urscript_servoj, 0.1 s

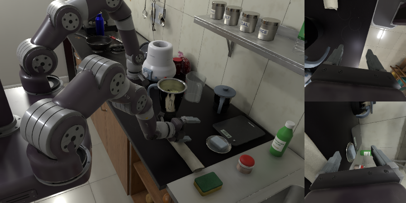R joints -30 68 56 32 38 -52 74, 621 12 86, 95 -1 -30, 30 0 95, 93. L joints 10 43 16 102 0 19 79, 439 258 148, 0 0 -100, -100 1 0, 70. Torso joints 884. Base. Camera 56 -612 789, 40 72 -57, 89 -45 6
servoj([-0.5287, 1.1949, 0.9713, 0.5548, 0.6678, -0.9145, 1.2967]) # right
rq_move(4) # right
servoj([0.1790, 0.7499, 0.2732, 1.7818, -0.0050, 0.3388, 1.3871]) # left
rq_move(65) # left
set_torso([0.884])
set_base([0.000, 0.000, 0.0000])

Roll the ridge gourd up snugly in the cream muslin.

servoj([-0.4887, 1.3041, 0.8572, 0.4860, 0.6551, -0.8410, 1.2592]) # right
rq_move(0) # right
servoj([0.1788, 0.7488, 0.2728, 1.7824, -0.0047, 0.3405, 1.3868]) # left
set_base([0.000, 0.000, -0.0001])
